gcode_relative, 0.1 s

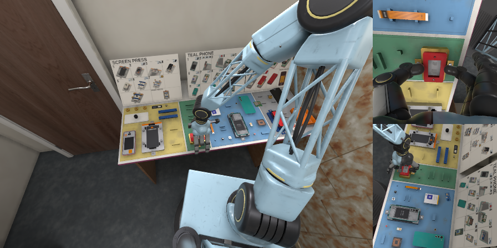R 423 213 34, 0 1 -100, -95 -32 0, 43, tips 0 -36 158, 30 95 176, 0 31 160, -30 95 176. Camera 8 215 816, 53 9 -84, 17 -99 0

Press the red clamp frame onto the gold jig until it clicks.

G91 G1 X0.0 Y0.0 Z-0.5 A0.0 B0.0 C0.0 S28.1
